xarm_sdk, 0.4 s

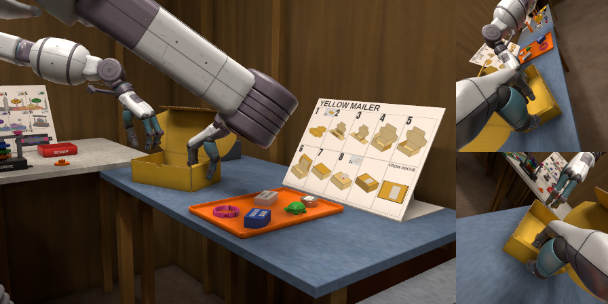R 654 -130 40, 11 -1 -99, 0 100 -1, 9, tips 22 46 151, 30 75 153, 6 75 152. L 616 93 120, 11 1 -99, -5 100 0, 39, tips 21 -28 153, 30 -88 155, 5 -88 154. Base. Camera -427 -907 362, 83 53 -19, 54 -84 0
right.set_servo_cartesian([653.7, -129.8, 39.8, -179.2, 6.6, 179.9])
right.set_gripper_position(64)
right.move_thumb(21.5, 45.8, 150.6)
right.move_index(30.2, 74.8, 152.9)
right.move_middle(6.4, 75.5, 152.3)
left.set_servo_cartesian([615.9, 93.0, 119.7, 179.7, 6.5, -177.4])
left.set_gripper_position(279)
left.move_thumb(21.3, -28.4, 153.2)
left.move_index(29.7, -87.7, 154.6)
left.move_middle(5.4, -87.9, 154.2)
base.move(0.0, 0.0, 0.0)

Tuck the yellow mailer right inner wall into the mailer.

right.set_servo_cartesian([653.2, -129.4, 37.2, -179.4, 6.4, 180.0])
right.set_gripper_position(0)
right.move_thumb(25.4, 67.8, 142.6)
right.move_index(29.4, 55.7, 144.9)
right.move_middle(6.4, 65.5, 148.3)
left.set_servo_cartesian([584.3, 65.6, 128.1, 180.5, 4.7, -162.7])
left.set_gripper_position(497)
left.move_thumb(21.3, -12.7, 153.2)
left.move_index(29.7, -103.4, 154.7)
left.move_middle(5.4, -103.5, 154.3)
base.move(0.1, 0.1, 0.0)
